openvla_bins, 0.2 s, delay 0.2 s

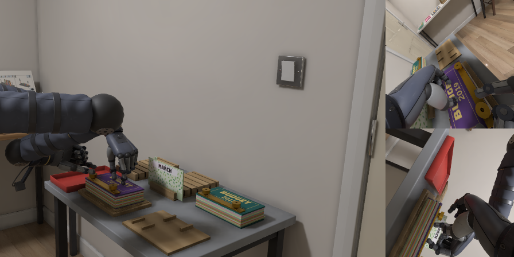R -310 123 1224, 91 34 22, -16 -22 96, 21, tips 15 22 125, 15 72 126, 6 44 75, -10 40 66, -21 39 60. L -224 150 1212, -4 98 21, -65 -18 73, 22, tips 15 -22 125, 15 -73 126, 6 -44 74, -10 -40 66, -21 -39 60. Base. Camera 482, 4 -98 -21

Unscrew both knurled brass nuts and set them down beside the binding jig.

128 135 130 128 128 128 55 128 128 128 128 128 128 128 128 128 128 128 128 128 128 128 128 128 128 128 128 128 71 128 128 128 128 128 128 128 128 128 128 128 128 128 128 128 128 128 128
